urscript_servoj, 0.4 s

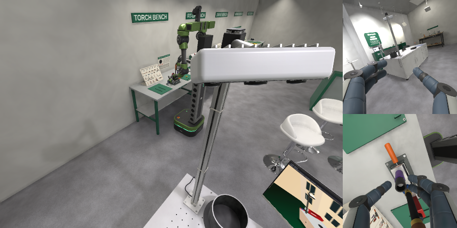R joints -13 -13 113 -20 -69 -144, 428 -168 991, -4 4 -100, -94 35 6, 34, tips 0 -26 145, 12 25 146, -12 25 147. L joints -24 -17 79 -65 -109 -165, 172 345 991, -67 74 7, 67 64 -39, 55, tips 0 37 145, 12 -35 146, -12 -36 146. Torso joints 824. Base. Camera -1060 1830 1866, 51 -63 -59, -77 -64 1
servoj([-0.2282, -0.2197, 1.9772, -0.3429, -1.2091, -2.5174]) # right
rq_move(185) # right
set_thumb([0.000, -0.026, 0.145]) # right
set_index([0.012, 0.025, 0.146]) # right
set_middle([-0.012, 0.025, 0.147]) # right
servoj([-0.4196, -0.2972, 1.3838, -1.1385, -1.9035, -2.8869]) # left
rq_move(144) # left
set_thumb([0.000, 0.037, 0.145]) # left
set_index([0.012, -0.035, 0.146]) # left
set_middle([-0.012, -0.036, 0.146]) # left
set_torso([0.824])
set_base([0.000, 0.000, 0.0000])

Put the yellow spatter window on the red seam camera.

servoj([-0.2151, -0.2122, 2.0459, -0.3273, -1.2769, -2.5566]) # right
set_thumb([0.000, -0.027, 0.146]) # right
set_index([0.012, 0.025, 0.147]) # right
set_middle([-0.012, 0.025, 0.146]) # right
rq_move(143) # left
set_base([0.000, 0.000, -0.0002])
